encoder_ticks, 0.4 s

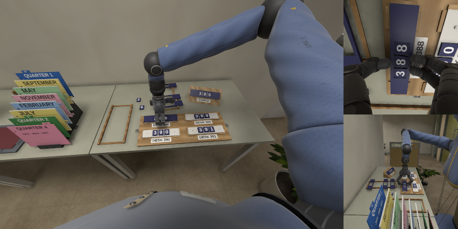R joints 105 13 -109 117 -69 6 8, 590 75 27, -1 1 -100, -100 -8 1, 41, tips 0 -32 159, 15 31 159, -15 31 160. Torso joints 574. Base. Head 1 50. Camera 134 -2 605, 64 1 -76, 1 -100 0
3243,2199,805,3377,1260,2118,2137,41,0,-32,159,15,31,159,-15,31,160,574,0,0,2048,2055,2613

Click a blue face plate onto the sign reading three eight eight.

3232,2197,798,3373,1264,2106,2134,26,0,-20,154,15,22,156,-15,22,157,573,0,0,2048,2055,2612
